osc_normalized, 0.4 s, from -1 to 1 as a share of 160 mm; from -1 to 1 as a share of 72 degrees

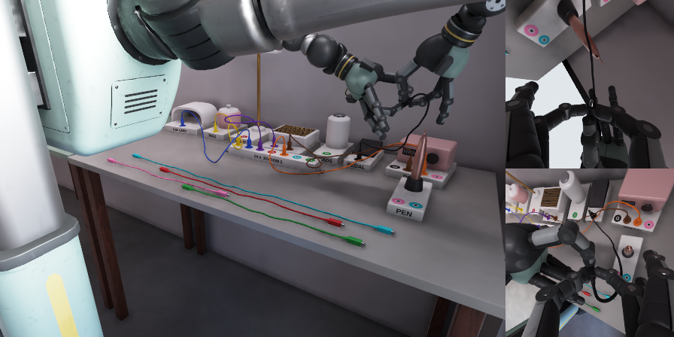R 532 -428 1045, 31 45 -84, 31 -88 -36, 4, tips 0 -9 144, 23 84 142, 0 13 146, -23 79 145. L 540 -423 1026, 1 -88 -47, 77 -29 56, 8, tips 0 15 129, 23 -82 143, 0 -10 131, -23 -91 138. Base. Camera -255 -529 1180, 77 50 -39, 54 -84 -1

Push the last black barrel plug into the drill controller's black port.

[0.000, 0.000, 0.000, 0.000, 0.000, 0.000, 1.00, 0.000, 0.000, 0.000, 0.000, -0.029, 0.011, 0.000, 0.000, 0.000, 0.000, 0.000, 0.000, 0.000, 0.000, 0.000, 0.000, 0.000, 0.000, 0.76, 0.000, 0.038, 0.006, 0.000, 0.000, 0.000, 0.000, -0.042, 0.006, 0.000, 0.000, 0.000, 0.000, 0.000, 0.000]
